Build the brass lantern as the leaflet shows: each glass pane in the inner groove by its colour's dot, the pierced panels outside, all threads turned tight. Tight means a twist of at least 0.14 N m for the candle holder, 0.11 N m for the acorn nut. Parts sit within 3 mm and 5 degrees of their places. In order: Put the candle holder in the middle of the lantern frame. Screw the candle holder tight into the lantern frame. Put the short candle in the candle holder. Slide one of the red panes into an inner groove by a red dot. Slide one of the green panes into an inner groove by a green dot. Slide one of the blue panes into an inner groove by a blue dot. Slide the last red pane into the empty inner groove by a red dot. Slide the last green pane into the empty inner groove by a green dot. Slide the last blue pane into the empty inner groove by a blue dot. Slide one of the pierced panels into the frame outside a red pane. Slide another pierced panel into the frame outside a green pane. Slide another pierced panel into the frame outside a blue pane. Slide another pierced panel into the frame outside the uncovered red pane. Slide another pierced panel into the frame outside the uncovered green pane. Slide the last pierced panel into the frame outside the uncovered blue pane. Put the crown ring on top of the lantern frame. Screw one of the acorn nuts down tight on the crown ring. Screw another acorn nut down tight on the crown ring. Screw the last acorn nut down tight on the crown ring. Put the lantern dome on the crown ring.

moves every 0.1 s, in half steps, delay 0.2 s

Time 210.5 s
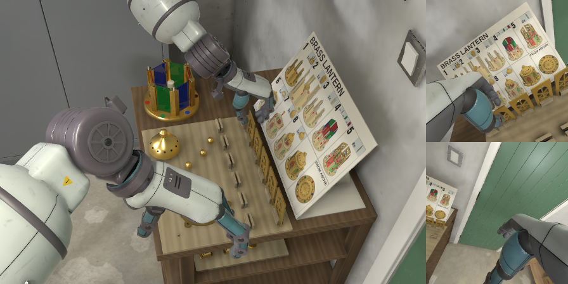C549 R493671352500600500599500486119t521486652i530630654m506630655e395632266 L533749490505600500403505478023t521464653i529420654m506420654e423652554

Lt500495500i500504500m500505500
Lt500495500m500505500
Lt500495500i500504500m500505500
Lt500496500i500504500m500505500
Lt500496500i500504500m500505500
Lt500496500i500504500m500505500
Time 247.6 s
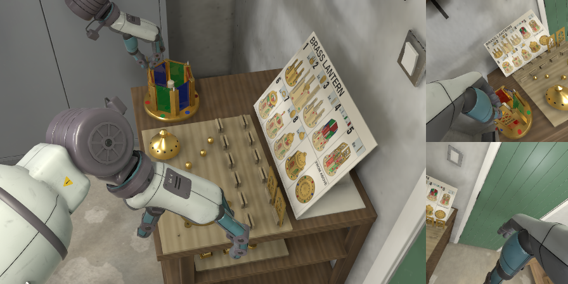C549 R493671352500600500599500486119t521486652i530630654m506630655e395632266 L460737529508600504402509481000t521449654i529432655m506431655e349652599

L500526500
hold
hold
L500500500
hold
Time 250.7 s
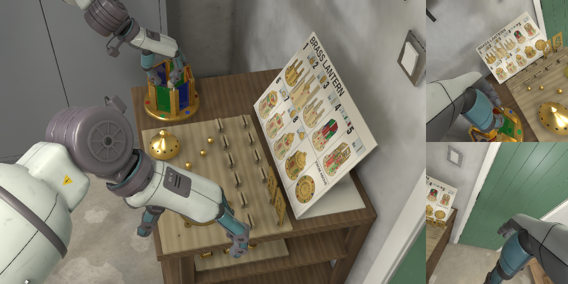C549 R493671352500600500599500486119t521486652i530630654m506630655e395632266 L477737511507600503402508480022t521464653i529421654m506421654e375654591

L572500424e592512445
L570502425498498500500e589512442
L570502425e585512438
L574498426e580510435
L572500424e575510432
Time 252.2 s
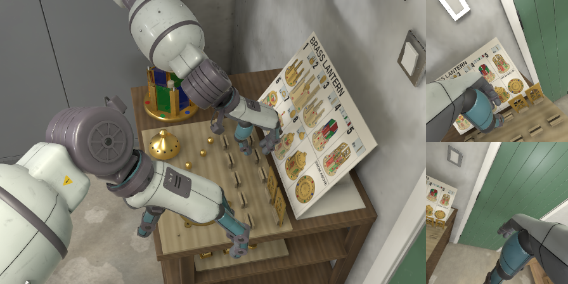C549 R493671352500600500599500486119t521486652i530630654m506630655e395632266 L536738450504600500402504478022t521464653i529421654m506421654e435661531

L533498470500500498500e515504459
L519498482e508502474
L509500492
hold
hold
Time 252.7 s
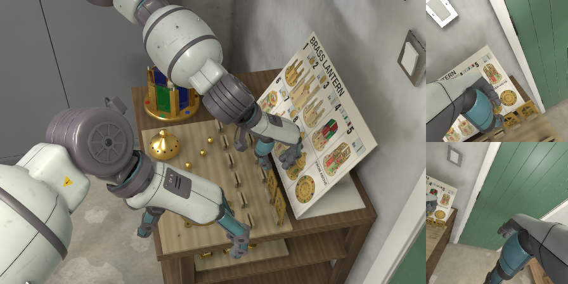C549 R493671352500600500599500486119t521486652i530630654m506630655e395632266 L544738441504600500402504478022t521464653i529421654m506421654e439662521

hold
L498514500
L498530500
L498542500
L500540500
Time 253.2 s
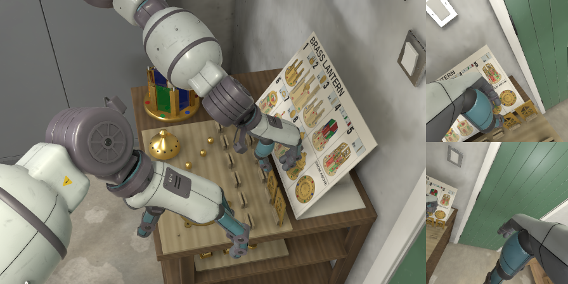C549 R493671352500600500599500486119t521486652i530630654m506630655e395632266 L543743441505600500402505478022t521464653i529421654m506421654e439664520

L498534498498502500500e497514496
L498524500
L500510502
L500504500
hold
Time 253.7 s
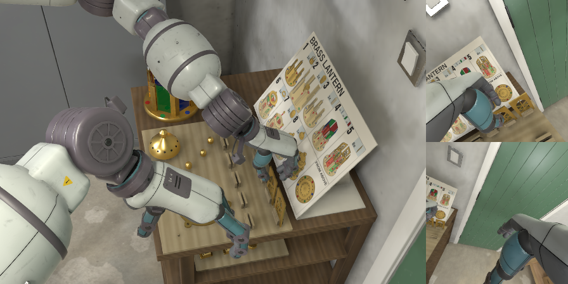C549 R493671352500600500599500486119t521486652i530630654m506630655e395632266 L543749441504600499402504479022t521464653i529421654m506421654e438668519

hold
Lt500497500i500502500m500503500
Lt500496500i500504500m500505500
Lt500496500m500505500
Lt500496500i500504500m500505500
Lt500496500i500504500m500505500
Lt500496500i500504500m500505500
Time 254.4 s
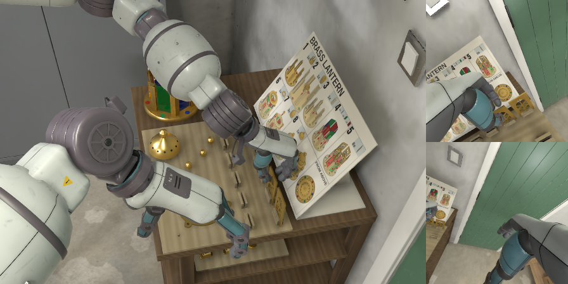C549 R493671352500600500599500486119t521486652i530630654m506630655e395632266 L543749441505600499402504479014t521460653i529424654m506426655e438668519

Lt500496500i500504500m500505500
Lt500496500i500504500m500505500
Lt500496500i500505500m500504500
Lt500501500i500505500m500501500
Lt500499500i501500500m500502499
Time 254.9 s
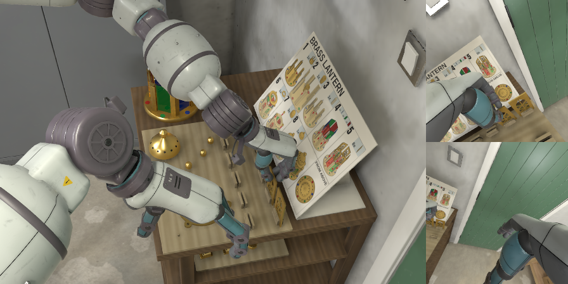C549 R493671352500600500599500486119t521486652i530630654m506630655e395632266 L543749441505600499402504479001t521454653i529432655m506433655e438668519

Lt501490497i500504498m500504498
Lt502481493i500509496m500506497
Lt502476491i499513494m501509496
Lt502478491
hold
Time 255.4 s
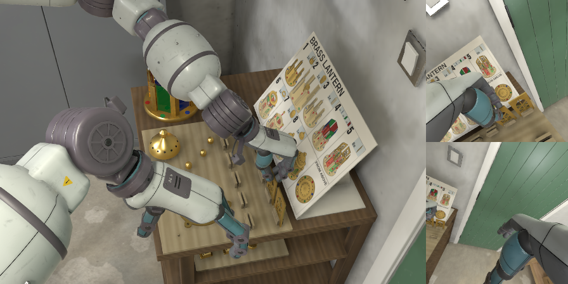C549 R493671352500600500599500486119t521486652i530630654m506630655e395632266 L543749441504600499402504479000t522452653i530433654m506434655e438668519

hold
L500484500t502479492i500513495m500509495
L500466500
L500448500
L498438500e504464510
L498426500e506454511
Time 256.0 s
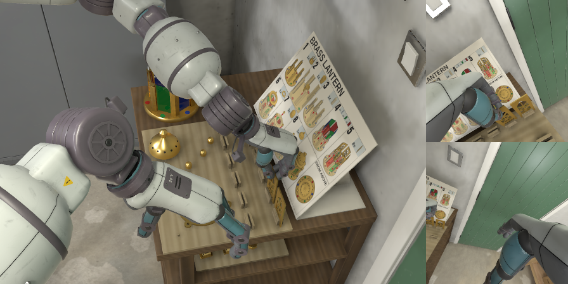C549 R494671352500600500599500486119t521486652i530630654m506630655e395632266 L544744441505600499402505479000t522452653i530434654m506434655e439665521

L498416502500498500500e504452513
L486428513500494502500e500460522
L475440529502490502500e493466532
L459464544502484502500e485478541
L447482558502478502500e480488550
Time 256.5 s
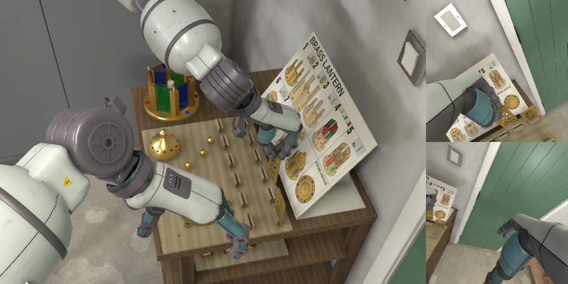C549 R493671352500600500599500486119t521486652i530630654m506630655e395632266 L541725443505600500403505476000t522452653i530434654m506435654e438654527

L437494570502472502500e475492555
L430498577502470502500e472494558
L429492580505468503500e470492558
L427496580505468505500e469496554
L426498578505468503500e467498553
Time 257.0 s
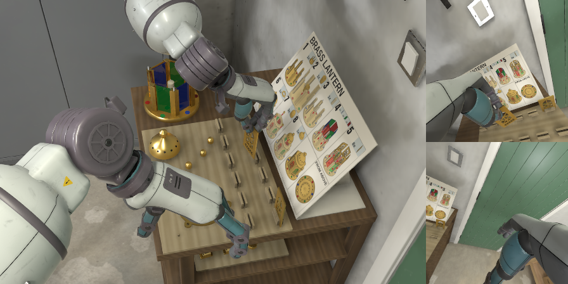C549 R493671352500600500599500486119t521486652i530630654m506630655e395632266 L523720463504600503413505452000t522452653i530434654m506435654e431652543

L429496580505470503500e464496551
L427498580503470506500e464498551
L427496580503468506500e462498549
L427496580503468506500e462500547
L429496580503468506500e457500546
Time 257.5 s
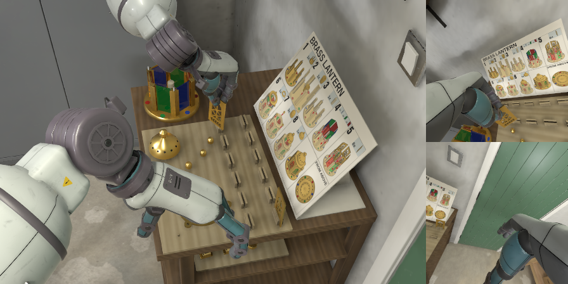C549 R493671352500600500599500486119t521486652i530630654m506630655e395632266 L505719483502600505428505431000t522452653i530434654m506435654e420651558

L427498580505468505500e459482546
L429496580505468505500e465442541
L430500577503470506500e468420536
L436498572503472506500e469414530
L446498560501476506500e474432523
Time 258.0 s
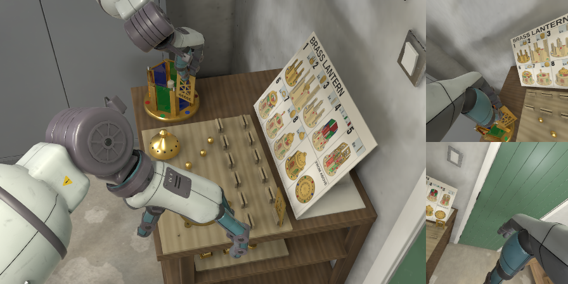C549 R493671352500600500599500486119t521486652i530630654m506630655e395632266 L483718506497600507453505412000t522452653i530434654m506435654e408641570

L458498548501480504500e475466521
L471506533501486504500e482494513
L485506519
L493504507
L498504500502498502500
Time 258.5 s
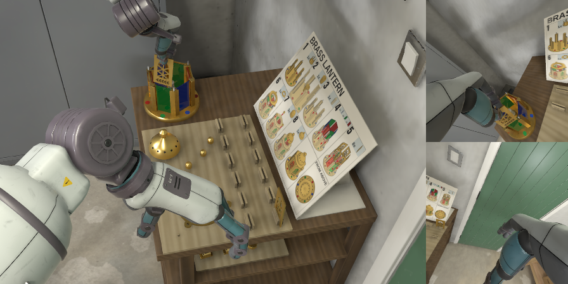C549 R493671352500600500599500486119t521486652i530630654m506630655e395632266 L473718517494600507467504406000t522452653i530434654m506435654e402633576

L500498500502498502500
hold
L500500500
L500506500500504500500
L502512498500508500500
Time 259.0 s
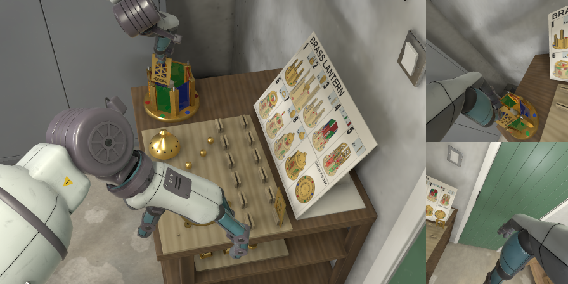C549 R493671352500600500599500486119t521486652i530630654m506630655e395632266 L472719518492599508468505405000t522452653i530434654m506435654e402633575

L500516498
L500514498502502498500
L502510500502502498500
L504506499
L504504499
